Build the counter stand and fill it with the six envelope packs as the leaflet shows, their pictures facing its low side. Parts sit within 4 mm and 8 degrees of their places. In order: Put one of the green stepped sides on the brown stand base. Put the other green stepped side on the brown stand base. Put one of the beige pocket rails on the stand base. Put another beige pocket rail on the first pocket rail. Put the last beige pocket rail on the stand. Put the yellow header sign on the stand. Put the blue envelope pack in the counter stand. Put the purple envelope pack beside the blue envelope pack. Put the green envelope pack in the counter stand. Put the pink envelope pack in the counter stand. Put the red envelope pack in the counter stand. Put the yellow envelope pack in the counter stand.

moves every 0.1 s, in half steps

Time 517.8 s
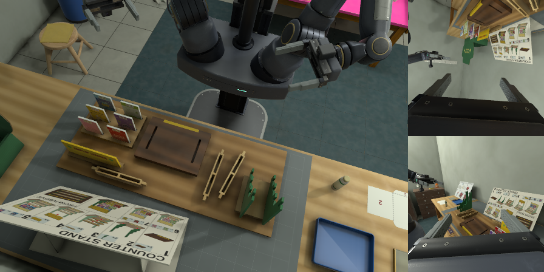C561 R446638420553507416416490446110e463606524 L559634376403518485516506402110e618581451

hold
L502500500 B499498505
B495492519
B491484537
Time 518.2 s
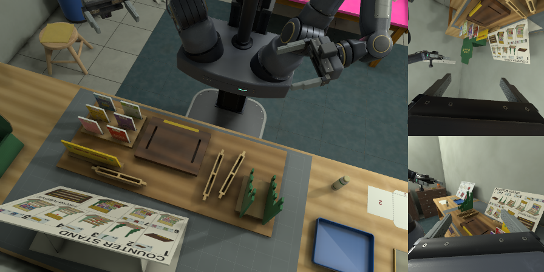C561 R447638418556507418418490443110e461606523 L561635378404518481520506402110e618581453

R499498504 B488478551
B486474560
B485473563
B486475560
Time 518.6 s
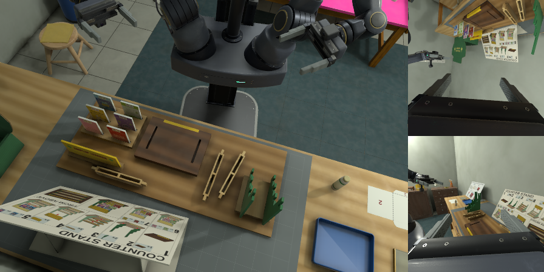C561 R448638410570507429429490430110e444606517 L567634391408519465537506407110e611581474

B489480549
L502500498 B493487532
B497494514
hold
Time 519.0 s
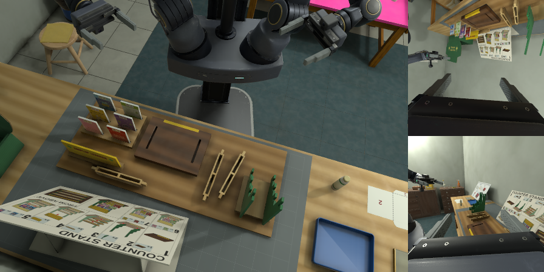C561 R449638406575507435435490424110e435606511 L569634397412519457544506411110e605581485

hold
hold
R500500500
hold
hold
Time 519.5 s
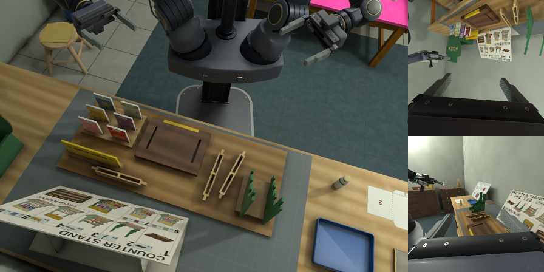C561 R449638406575507435435490424110e435606511 L569634397411519457544506411110e605581485

L502502500492502490460
L500506498483506477460
L496512489474510465460
L489522478466514456500
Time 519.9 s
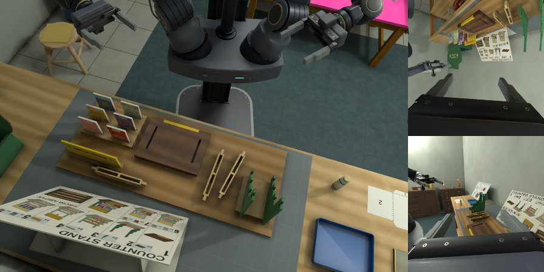C561 R449638406575507435435490424110e435606511 L569636396413527458540489409096e605581486

L485532460463516453460
L483538446463518453469
L479542437463520451500
L477544429463522451500
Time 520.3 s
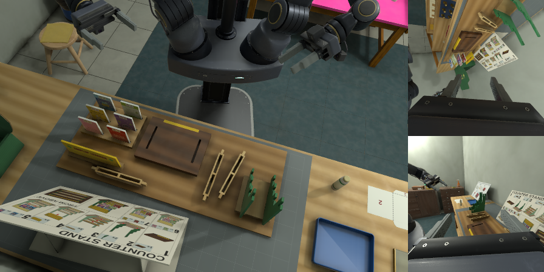C561 R449638406575507435435490424110e435606511 L565644385421546460517453413057e609580478

L476546425463524453500
L478546425463526453500
L478546425465528452500
L478546423465530452500
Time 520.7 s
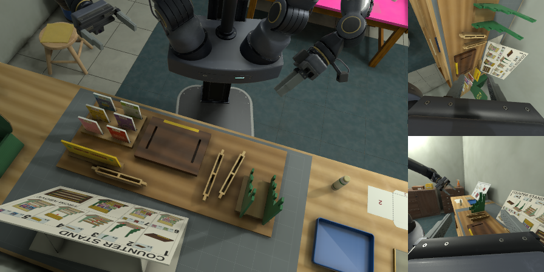C561 R449638406575507435435490424110e435606511 L560652371430560460485434427050e613580460

L476546423466530454500
L478544427468530456500
L479544429470532455500
L479546429472534453500
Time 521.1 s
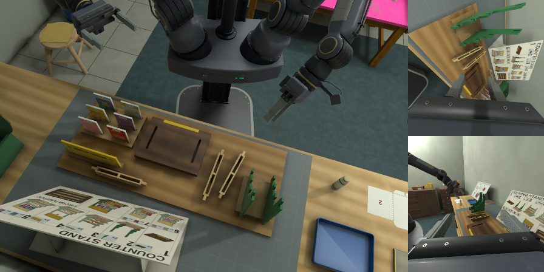C561 R449638406575507435435490424110e435606511 L554663353445573459442431456050e612582440

L479546429472536453500
L479544431474536454500
L481544430474538454500
L482544432476538454500
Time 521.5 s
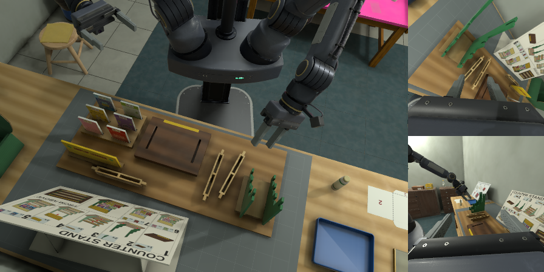C561 R449638406575507435435490424110e435606511 L549673337460581457414451488050e603586423

L484544434476538452500
L485540440478536454500
L489536449481532457500
L495530458484528463500
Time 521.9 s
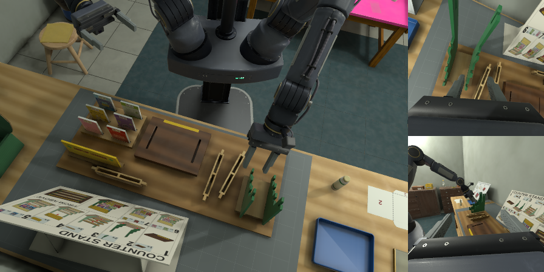C561 R449638406575507435435490424110e435606511 L545682324475585453403483520050e590591411

L498522470488520472500
L500514482492512479500
L503506493496506489500
hold
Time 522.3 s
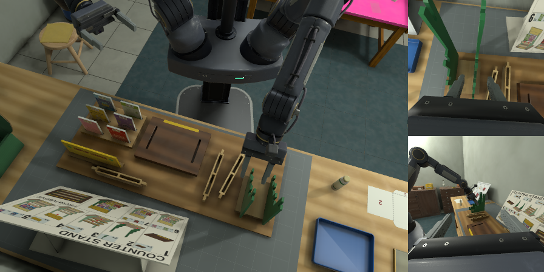C561 R448638406575507435435490424110e435606511 L544686319484585450405500531050e583594408

hold
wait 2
L500498502
hold
L503496503
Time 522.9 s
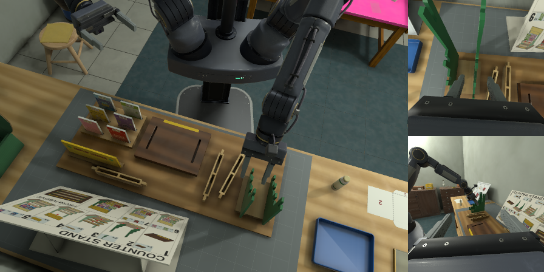C561 R448638406575507435435490424110e435606511 L545686319484585450405500531050e583594408

hold
hold
hold
L501512494500500500474
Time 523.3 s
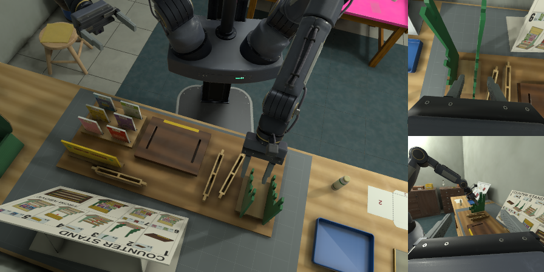C561 R449638406575507435435490424110e435606511 L545686319484585450405500531050e583594408

L499528486
L496540480
L495542477
L495540477
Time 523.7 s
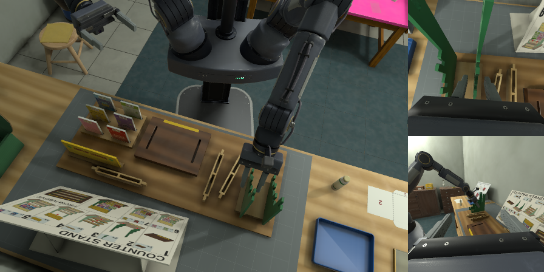C561 R448638406575507435435490424110e435606511 L544695314484585450405500531029e581599403

L496532480
L496520489
L499514494
hold
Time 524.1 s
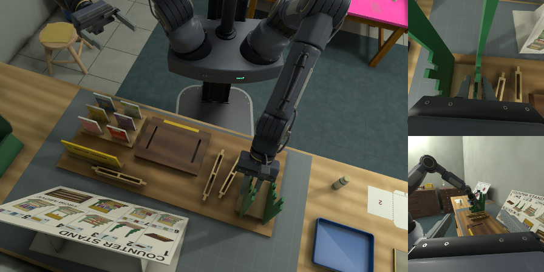C561 R448638406575507435435490424110e435606511 L543699312484585450405500531024e579603399

hold
hold
L502498502500500500476
L500500500
hold
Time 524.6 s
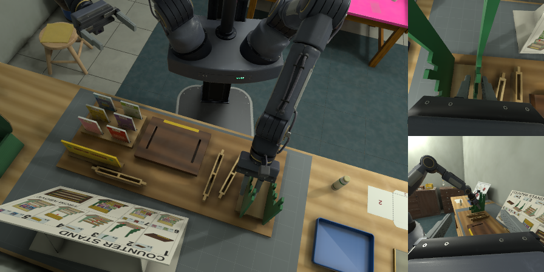C561 R449638406575507435435490424110e435606511 L542700311484585450405500531024e579603398

hold
hold
hold
hold
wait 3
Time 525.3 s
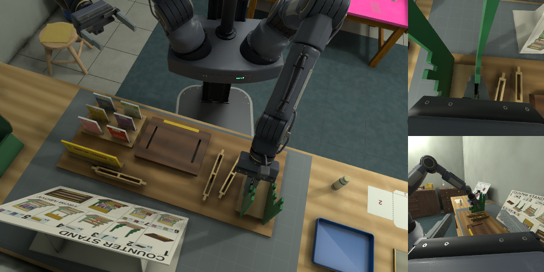C561 R449638406575507435435490424110e435606511 L542700311484585450405500531005e579603398

L502478502
L502458502
L497448507
L486452513
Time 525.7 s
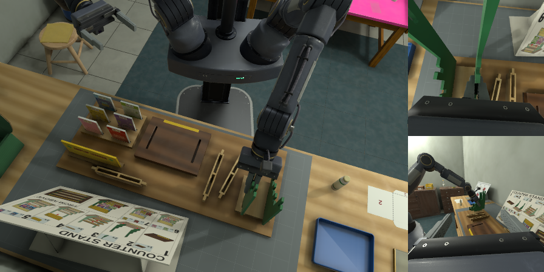C561 R449638406575507435435490424110e435606511 L542693312484585450405500531005e580600401

L461464527
L437474540
L421486551
L414494557
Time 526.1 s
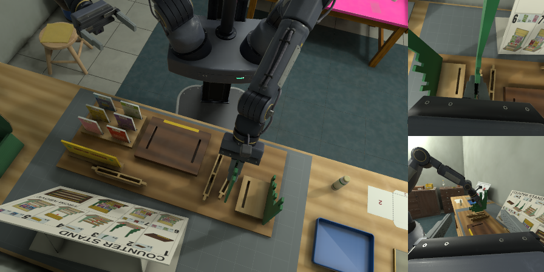C561 R449638406575507435435490424110e435606511 L530687319484585450405500531005e572596407

L414502559
L410504560
L412506559
L412506559
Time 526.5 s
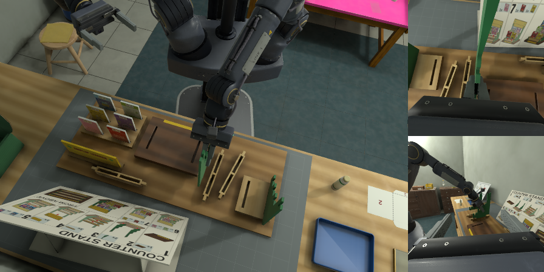C561 R448638406575507435435490424110e435606511 L508688333484585450405501531005e558594414

L414506557
L412506557
L412508559
L413508561
